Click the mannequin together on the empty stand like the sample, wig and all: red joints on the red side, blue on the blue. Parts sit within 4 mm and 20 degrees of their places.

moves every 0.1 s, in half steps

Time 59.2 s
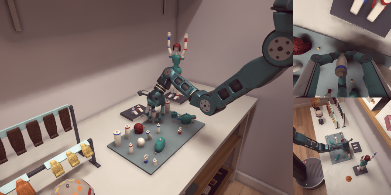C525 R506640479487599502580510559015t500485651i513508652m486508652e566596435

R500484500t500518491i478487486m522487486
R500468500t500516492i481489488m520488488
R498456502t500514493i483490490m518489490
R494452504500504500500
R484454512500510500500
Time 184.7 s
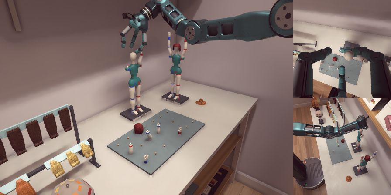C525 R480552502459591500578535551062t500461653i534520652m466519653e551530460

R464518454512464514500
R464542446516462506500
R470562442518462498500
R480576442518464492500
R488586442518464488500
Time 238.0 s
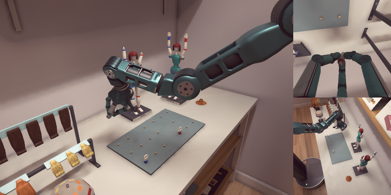C525 R458610445453586520413458476010t500487651i511506651m488507651e533564410

R472454546476560536500
R474450546476560534500
R478446544476560530500
R482442542474562528500
R488438542470562528500
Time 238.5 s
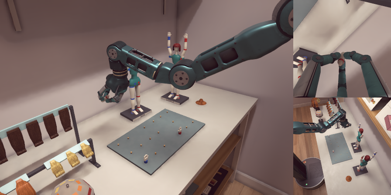C525 R452597457443576533431435532010t500487651i511506651m488507651e531558418

R492438540470560526500
R496434540468560526500
R500430538468560524500
R504428538466562522500
R508426538466562522500
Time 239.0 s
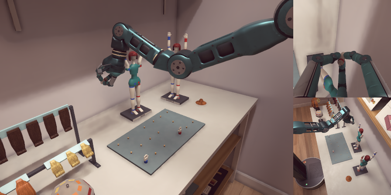C525 R451579467447574542478440577010t500487651i511506651m488507651e531551427

R510426538466560522500
R514424540466560522500
R516426540464560522500
R518428540464560522500
R522432542466560522500t500519489i474486482m525487483
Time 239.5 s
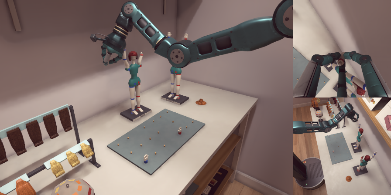C525 R455560478456578545534468588010t500487651i511506651m488507651e532544435

R526434544466560522500i474486482m526487483
R530438546464560522500i474487482m526487483
R536444548464560520500i474487481m526487482
R542454552464560520500i474487481m526487482
R548462558466560518500i474487481m526487482
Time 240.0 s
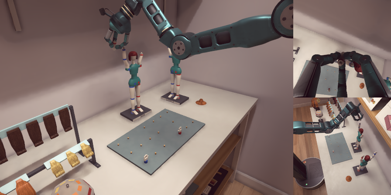C525 R463546488464583541576500566010t500487651i511506651m488507651e536539444

R554478564464560514500i474487481m526487482
R562490566462560512500i474487481m526487482
R564502564462560510500i474487481m526487482
R564510560462560508500i474487481m526487482
R562514554462560506500i474487481m526487482
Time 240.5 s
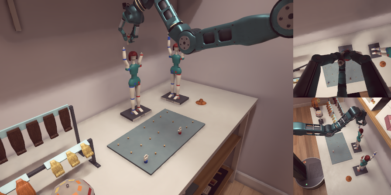C525 R480543505474592528596526507010t500487651i511506651m488507651e544537453

R562516550462558504500i474487481m526487482
R554520542466552502500i474487481m526487482
R544522532470544502500i474487481m526487482
R530526520480530500500i474487481m526487482
R514530508i474487481m526487482
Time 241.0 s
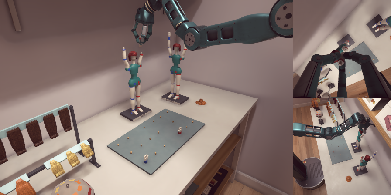C525 R493548515479597510588523459010t500487651i511506651m488507651e551536458

R502526500i474487481m526487482
R498514498i474487481m526487482
Ri474487481m526487482
Ri474487481m526487482
Ri474487481m526487482
R498502500500500498500i473487481m526487482
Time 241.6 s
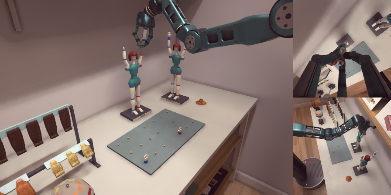C525 R494552515480597510588523458010t500487651i511506651m488507651e551538457

R494508502498500492500i473487481m526487482
R494512502498500492500i473487481m526487482
R498512500i473487481m526487482
R500512500i473487481m526487482
R502508500i473487481m526487482
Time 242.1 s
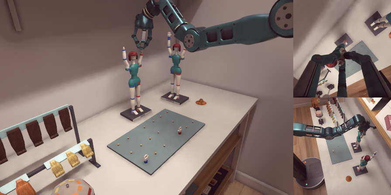C525 R493554515483598509589519458010t500487651i511506651m488507651e550537457

R502508500i473487481m526487482
R500508500i473487481m526488482
R500506500i473487481m526488482
Ri473487481m526488482
R500500500i473487481m526488482
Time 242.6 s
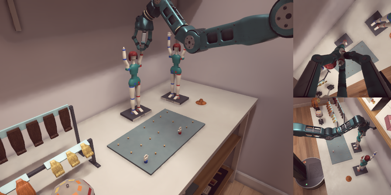C525 R493556515483598509589519458010t500487651i511506651m488507651e550538457

Ri473487481m526488482
Ri473487481m526488482
R500504500i473487481m526488482
R500512500i473488481m526488482
R500516500i473488481m526488482
R500520500i473488481m526488482
R500520500i473488481m526488482
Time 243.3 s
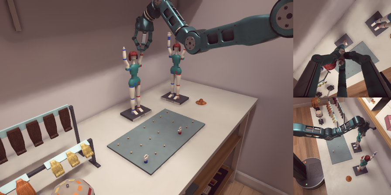C525 R493557515483598510589520458010t500487651i511506651m488507651e551539457

Ri473488481m526488482
Ri473488481m526488482
Ri473488481m526488482
Ri473488482m526488483
R498512500i473488482m526488483
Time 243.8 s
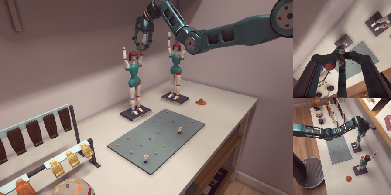C525 R493557515483598510589520458010t500487651i511506651m488507651e551539457

R498498500i473488482m526488483
R496492500i473488481m526488482
Ri473488481m526488482
Ri473488481m527488482
R502494498500500500500i473488481m527488482
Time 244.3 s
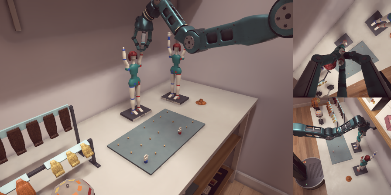C525 R493557515484598509589518458010t500487651i511506651m488507651e550538457

Ri473488481m527488482
Ri473488481m527488482
Rt500517491i475489484m524489484
R502494500t500508496i488495494m512495494
Rt500499500i500500501m500500501
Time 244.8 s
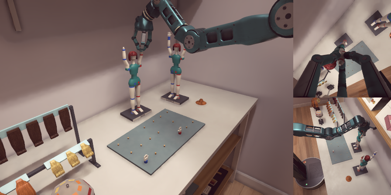C525 R493556515484598509589518458010t500487651i511507652m488507651e550538457

Ri501500500m499500500
Rt500499499i501501499m499501499
Rt500499500i501501499m499501499
Rt500497500i503502499m497501499
Rt500489501i509505500m491505500
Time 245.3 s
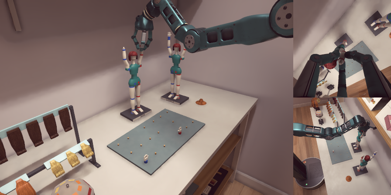C525 R493556515484598509589519458016t500484651i514508652m485509652e550537457

Ri510506501
Rt500492501m493504501
hold
hold
Rt500499500
R500482500
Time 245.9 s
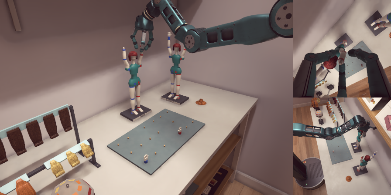C525 R493556515484598509589518458038t500473653i524514653m477513652e550537457

R500458500
R512442504500500510500
R530444510498498522500
R554484522500500518500
R572536532506502502500
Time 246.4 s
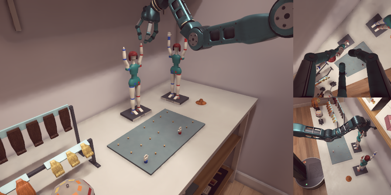C525 R500547518474596510586528458038t500472653i524514653m477513652e555536461

R570582528508498486500
R560606514504490478500
R550616496504482470500
R546618484506476466500
R540612476510472464500
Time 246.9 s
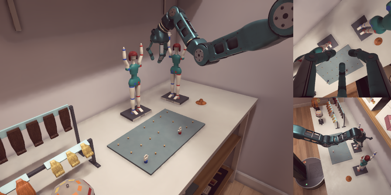C525 R516575519495599513596508472038t500472653i524514653m477513652e562551457

R536604474512470466500
R530590476512470468500
R524576478510474470500
R516548484508482480500
R508520492
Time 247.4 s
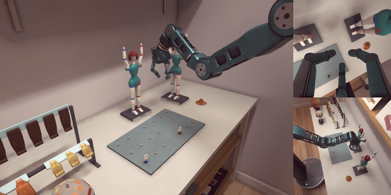C525 R523593514515596523599486493038t500472653i524514653m477513652e562563448

hold
hold
hold
R498490500e498488500
R498478500e498476500
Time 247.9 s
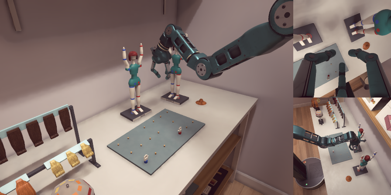C525 R523592514515596523599486493038t500472653i524514653m477513652e562563448

R500464500e498464500
R500456500e498458500
R500446500e498452504
R500450500e498454502
R500456500e498456500
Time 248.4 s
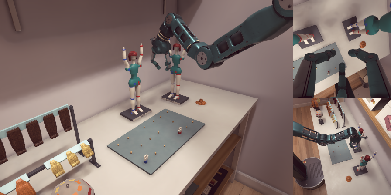C525 R523580514515596523599487493038t500472653i524514653m477513652e562552449

R500456500e498456500
R500458500e500456500
R500456500e500456500
R502456498e500456500
R500456500e500456500
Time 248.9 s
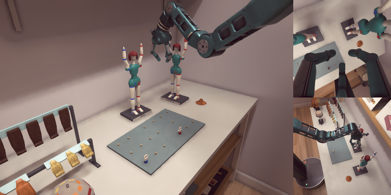C525 R523569514515596523599487493038t500472653i524514653m477513652e562541449

R500458500e498456500
R500458500e498456500
R500456500e498456500
R500456500e498456500
R500462500e500458498
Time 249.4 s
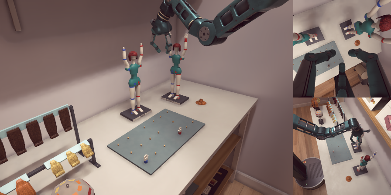C525 R523557514515596523599487493038t500472653i524514653m477513652e562529449

R500472500e502464496
R500488498
hold
hold
hold
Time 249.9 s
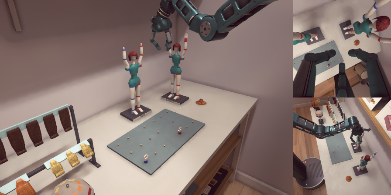C525 R523555514515596523599487493038t500472653i524514653m477513652e562525448

hold
R502506496504488494500
R502514490506474488500
R500524484510462486500
R500528482510454484500
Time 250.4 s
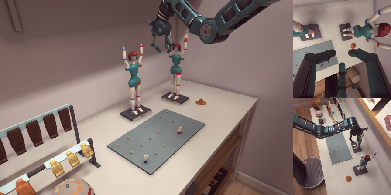C525 R523558512517594531597479512038t500472653i524514653m477513652e562527446

R500536478512446480500
R500538476514438478500
R502540474514436478500
R504542474514436476500
R502542474514436476500
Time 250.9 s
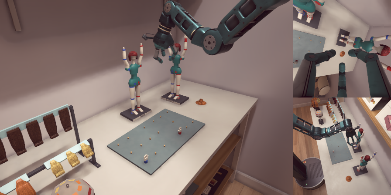C525 R523568506512585550571457556038t500472653i524514653m477513652e564535438

R502542474514436476500
R504542474512436476500
R504540474512434478500
R504540474512434478500
R504540474512436476500
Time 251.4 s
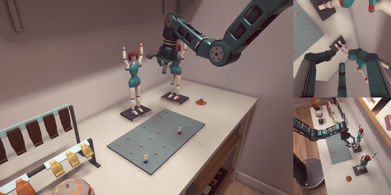C525 R523579499495578563519439577038t500472653i524514653m477513652e568543428

R504540472512436476500
R504538472512434476500
R506536470512434476500
R508534470510436476500
R508534470510436476500
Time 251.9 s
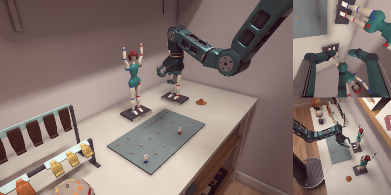C525 R524588492475575561462434565038t500472653i524514653m477513652e573549420

R506534470510434476500
R506532468508434476500
R508530468508436474500
R508530470510436474500
R508530468510436474500
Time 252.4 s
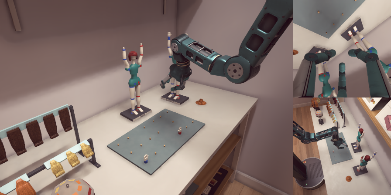C525 R526597483460578548421444524038t500472653i524514653m477513652e578553412

R510528468508436474500
R510528468508434474500
R510528468508434474500
R510528466508436474500
R510526468508436474500
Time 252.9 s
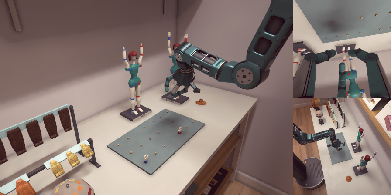C525 R528604474457586528411465470038t500472653i524514653m477513652e583555406

R510526468508436474500
R510526468508436474500
R510526468508436476500
R510526468510436476500
R510526466510436474500
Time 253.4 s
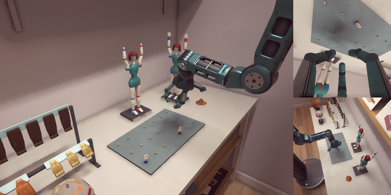C525 R531611466465593513434485426038t500472653i524514653m477513652e587556400

R510526468508436474500
R510526470508436474500
R510526470508436476500
R510526470508436476500
R510528470510436476500
